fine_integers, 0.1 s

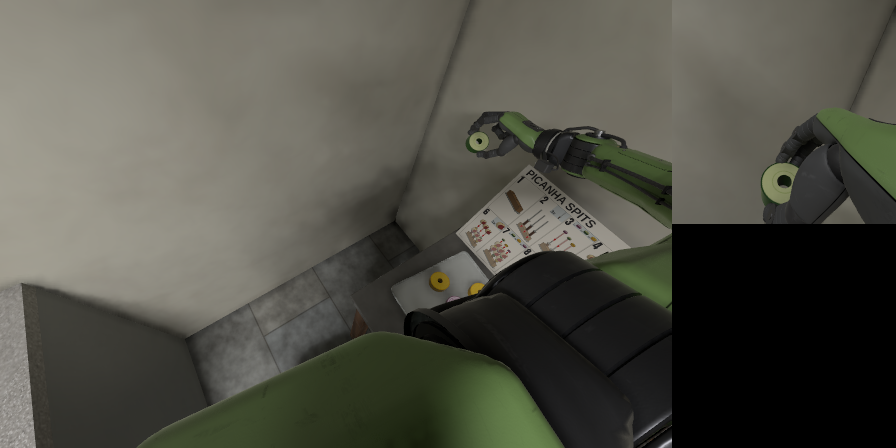R 465 -562 362, 48 27 -84, 88 -9 47, 43, tips 15 19 124, 23 75 125, 6 78 125, -10 43 56. Base. Camera 114 -26 893, 45 -20 -87, -40 -92 0
46460,-56167,36156,20558,20154,8272,4263,1496,1914,12371,2317,7547,12532,575,7806,12485,-1004,4253,5630,0,0,0

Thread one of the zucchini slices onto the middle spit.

46203,-56310,36133,20558,20109,8301,2797,1524,2522,12266,2283,7312,12493,568,7287,12384,-1002,4256,5622,-6,0,-916
